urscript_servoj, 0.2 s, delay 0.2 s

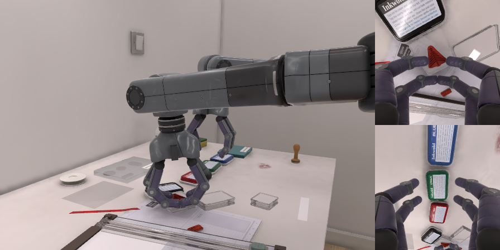R joints 88 2 -85 44 86 -92 -141, 802 -3 65, 0 0 -100, -100 -5 0, 76, tips 22 -48 176, 22 47 176, -22 47 176, -22 -47 176. L joints 92 41 -103 51 -77 87 -142, 739 321 16, -9 -6 -99, -87 -48 11, 30, tips 22 24 157, 22 -25 154, -22 -7 155, -22 8 155. Torso joints 457. Camera 420 934 331, 44 -88 -18, -89 -45 2
servoj([1.5393, 0.0320, -1.4880, 0.7713, 1.4926, -1.6084, -2.4576]) # right
rq_move(127) # right
set_thumb([0.022, -0.048, 0.176]) # right
set_index([0.022, 0.047, 0.176]) # right
set_middle([-0.022, 0.047, 0.176]) # right
set_ring([-0.022, -0.047, 0.176]) # right
servoj([1.6067, 0.7160, -1.7987, 0.8957, -1.3491, 1.5132, -2.4806]) # left
rq_move(204) # left
set_thumb([0.022, 0.024, 0.157]) # left
set_index([0.022, -0.025, 0.154]) # left
set_middle([-0.022, -0.007, 0.155]) # left
set_ring([-0.022, 0.008, 0.155]) # left
set_torso([0.457])

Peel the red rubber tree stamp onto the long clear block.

servoj([1.5394, 0.0280, -1.4881, 0.7642, 1.4928, -1.6087, -2.4607]) # right
set_thumb([0.022, -0.049, 0.176]) # right
servoj([1.5668, 0.6161, -1.7854, 0.6838, -1.2777, 1.6321, -2.5870]) # left
rq_move(230) # left
set_thumb([0.022, 0.018, 0.154]) # left
set_index([0.022, -0.021, 0.155]) # left
set_middle([-0.022, -0.004, 0.153]) # left
set_ring([-0.022, 0.005, 0.153]) # left
